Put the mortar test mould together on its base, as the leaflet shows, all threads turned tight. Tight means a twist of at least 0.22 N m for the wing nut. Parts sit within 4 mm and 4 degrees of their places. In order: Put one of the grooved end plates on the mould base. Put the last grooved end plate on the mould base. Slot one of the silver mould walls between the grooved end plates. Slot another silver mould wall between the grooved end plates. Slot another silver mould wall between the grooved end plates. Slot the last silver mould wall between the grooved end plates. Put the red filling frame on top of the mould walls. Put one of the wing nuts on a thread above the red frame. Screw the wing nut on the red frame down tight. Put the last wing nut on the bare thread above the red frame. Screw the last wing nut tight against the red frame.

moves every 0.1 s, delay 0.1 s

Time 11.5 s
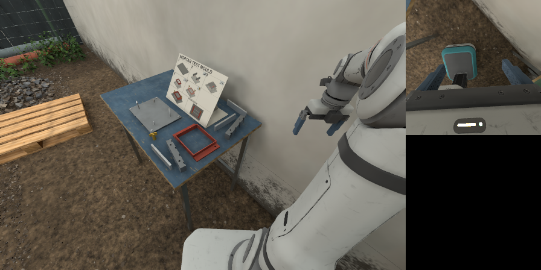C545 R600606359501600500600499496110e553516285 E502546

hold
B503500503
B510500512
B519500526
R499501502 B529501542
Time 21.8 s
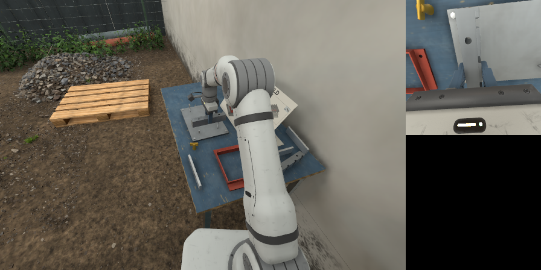C545 R510645422501600501469499595029e526546339 E502546

R501503499
R500499500
R499496500
R498494499
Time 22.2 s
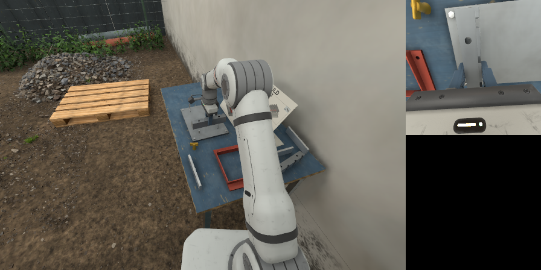C545 R510648422501600501469499595029e526547339 E502546

R499494497
R500495497
R501495497
R501495499
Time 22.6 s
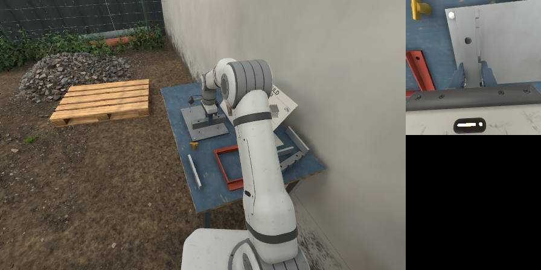C545 R510648421501600501469499595029e526547339 E502546

R501495500
hold
R499496500
hold
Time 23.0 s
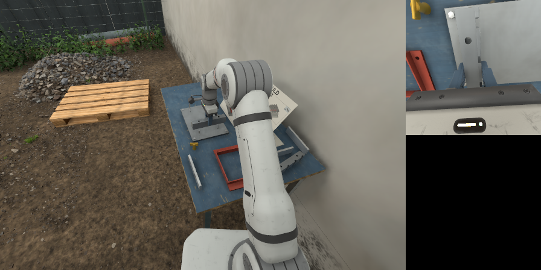C545 R510648422501600501469499595029e526547340 E502546

R499495498
R500495498
R500496498
R500496499
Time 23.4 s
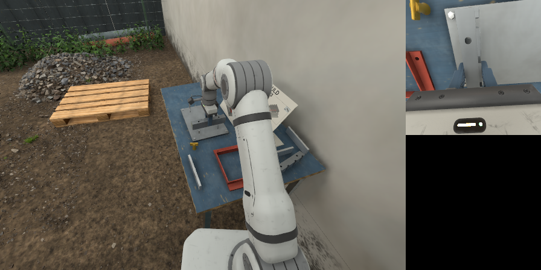C545 R510649421501600501469499595029e526547340 E502546

hold
hold
hold
R501502499
R501510499
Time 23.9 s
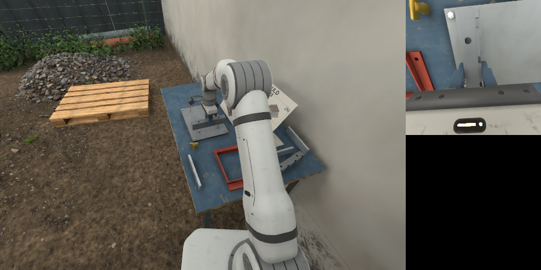C545 R510650422501600501469499595029e526547340 E502546

R501513498
R500510499
R500507498
R500508499
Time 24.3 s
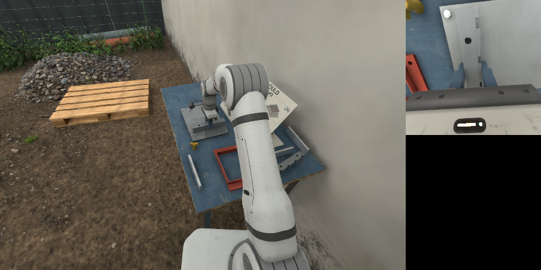C545 R510657422501600501469499595029e526550342 E502546

R500506499
R500503499
hold
hold
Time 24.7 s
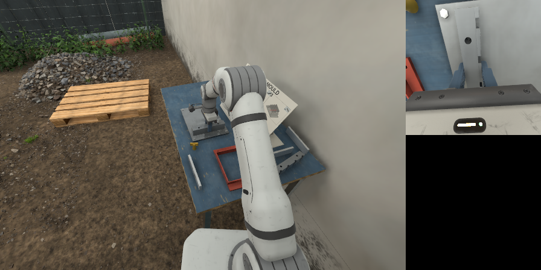C545 R510660422501600501469499595029e525552344 E502546

R500501499500500500514
hold
hold
hold
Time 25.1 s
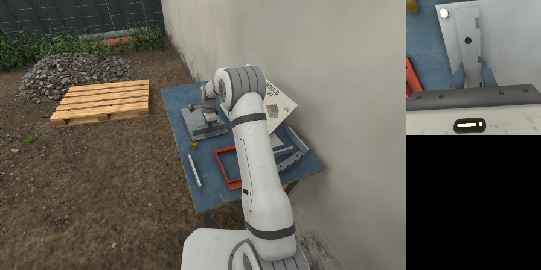C545 R510660422501600501469499595038e525552344 E502546

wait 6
R500500500
hold
hold
hold
R500483500
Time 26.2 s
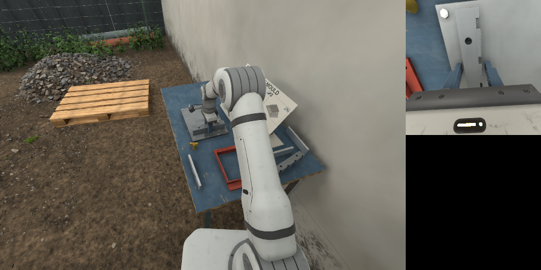C545 R510660422501600501469499595043e525552344 E502546

R501464500501502500500
R505448498503508502500
R510444495505514503506
R520446490507518504500
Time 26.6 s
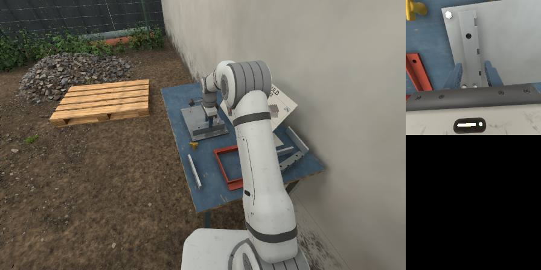C545 R512645421499600504476496597043e528543336 E502546

R530452484508520504500
R540462478507521505500
R545472475507521506500
R549480473507521506500
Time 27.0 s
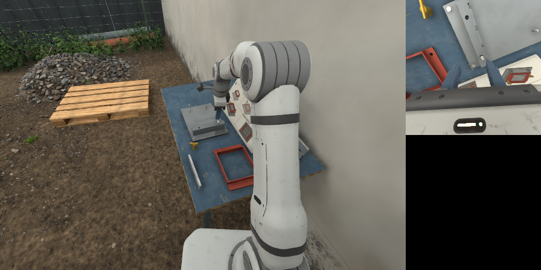C545 R525627414495599515505485599049e537528320 E502546

R550484472507521507500
R551487471506521508500
R551489472506521508500
R552489472506520508500
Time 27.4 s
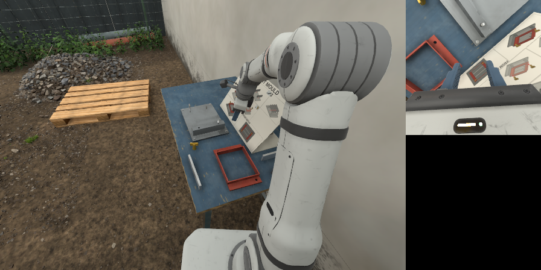C545 R545621403491596527536478591049e545520303 E502546

R551489471506520509500
R551489471505520510500
R551489471505519510500
R552488472505519511500
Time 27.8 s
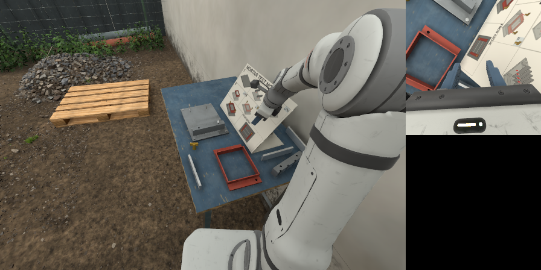C545 R566616391487591538563477575049e550516290 E502546

R552488472505519512500
R551489472505519512500
R551490472505518512500
R551492471504518513500
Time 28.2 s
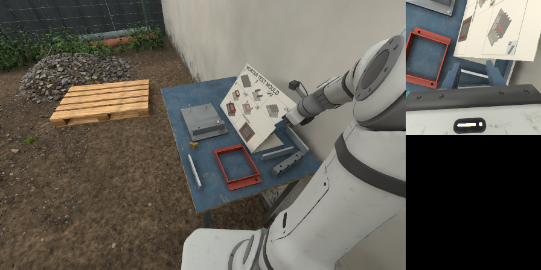C545 R588612379484586549583485553049e553515283 E502546

R550495472504517514500
R543502477503514511500
R532509483502509507500
R517508491501504503500
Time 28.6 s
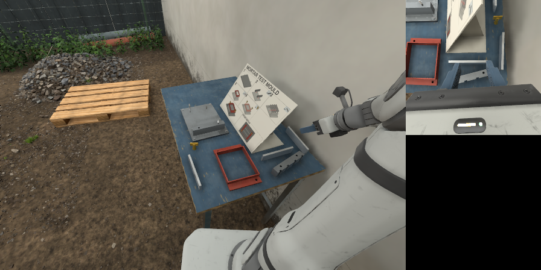C545 R607611368481580558594498533049e559516282 E502546

R506504496
hold
hold
E498500
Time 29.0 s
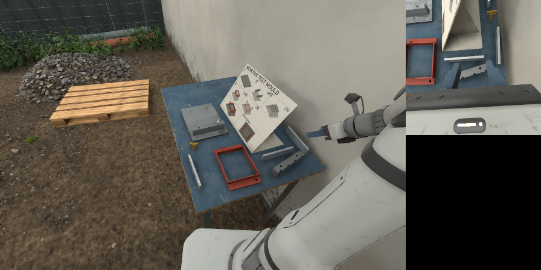C545 R610612366481579559595500532049e560516282 E502546

E482502
E452504
E417507
E388509
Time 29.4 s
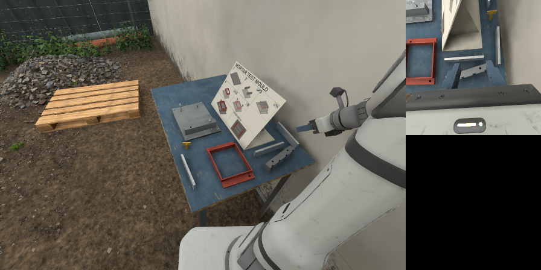C546 R589612381473579555589500545049e553516291 E494547

E375510
E381510
E405508
E441505
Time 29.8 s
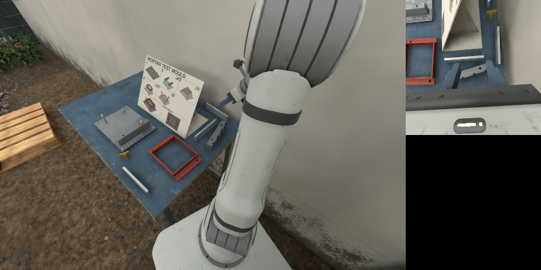C548 R510612405450579536557499582049e520515308 E466549

hold
hold
hold
hold
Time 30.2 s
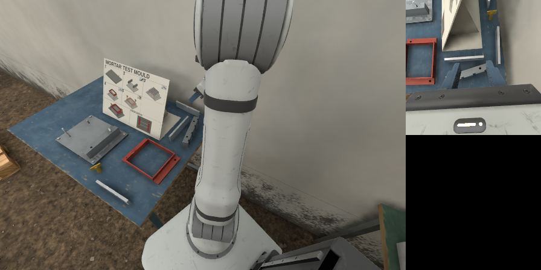C548 R492611405447579530549500587049e513515310 E460550

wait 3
B500500503
B499500508
B498500516
B498500525
R499500500 B498500533
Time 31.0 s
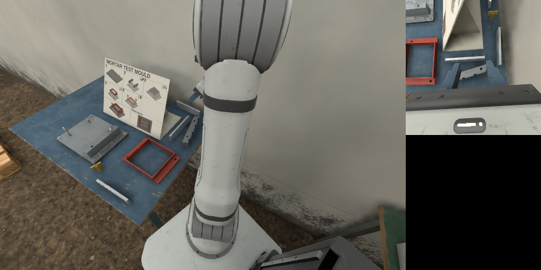C548 R492611405446579530549499587049e512515310 E460550

B497500541
R499500500 B496500549
B496501558
B495501565
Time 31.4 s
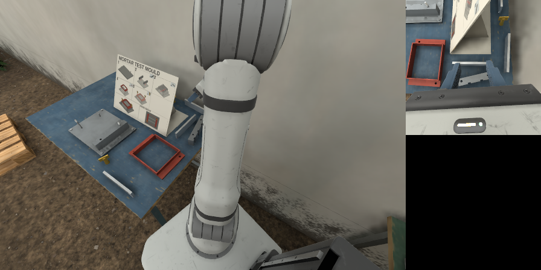C548 R492611405447579530549500587049e513515310 E460550

R499500500 B494501572
B494501579
B495501586
R498500500 B494501593
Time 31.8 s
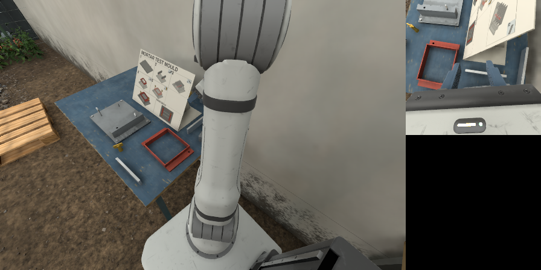C548 R492611405447579530549499587049e513515310 E460550

B493501600
B493502606
B492502611
B491501615
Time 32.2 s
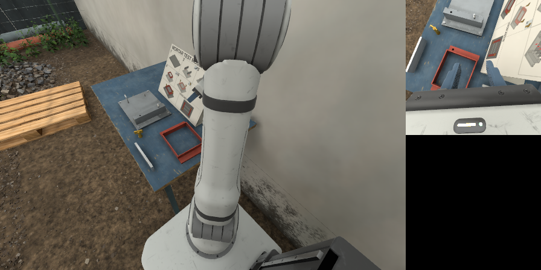C548 R492611405447579530549499587049e513515310 E460550

B492503620
B492504623
R497501500 B490502627
B489503630
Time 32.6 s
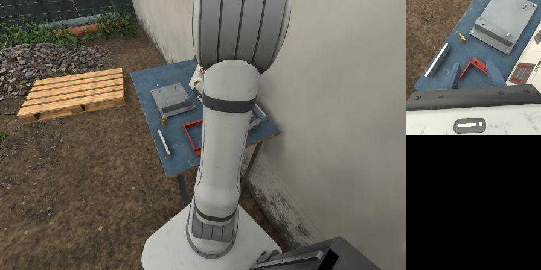C548 R491612405446579530549500587049e512515310 E460550

B492507627
B490504628
R505499500 B490503631
B493509625
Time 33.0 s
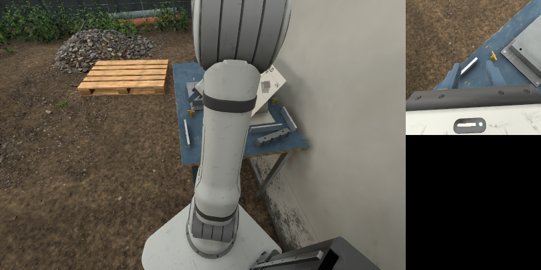C548 R491611405446578530549500587049e509516310 E460550

B492506624
B491504625
B494509620
B492508618
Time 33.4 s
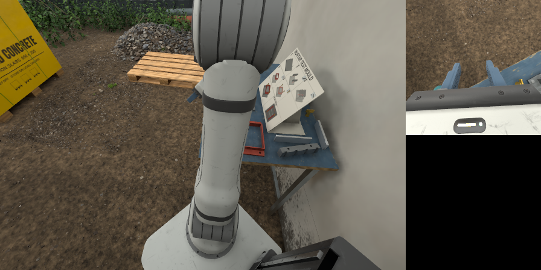C548 R491611405447579530549500587049e513515310 E460550

B489504618
B492510611
B492510608
B489506605
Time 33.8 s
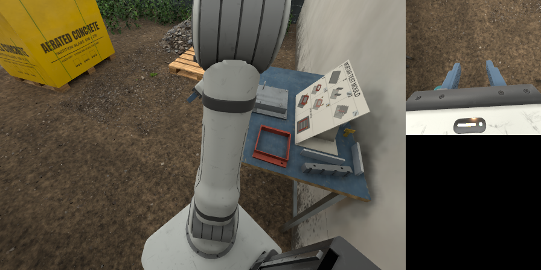C548 R492612405447579530549499587049e516515310 E460550

R510499500 B491510602
B493512596
B490508592
B491511590
